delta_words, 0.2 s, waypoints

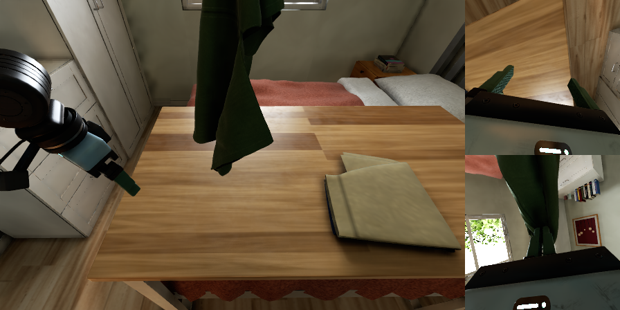R 33 -117 417, -64 45 62, -68 4 -73, 4. L -243 318 254, 9 98 15, -87 0 50, 110. Base. Head 0 45. Camera 501, 0 71 71, 100 0 0

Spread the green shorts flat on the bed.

R left 5 up 38 near 1 tipaway 2 cw 2 tipleft 3 close 2 L right 0 B500500500
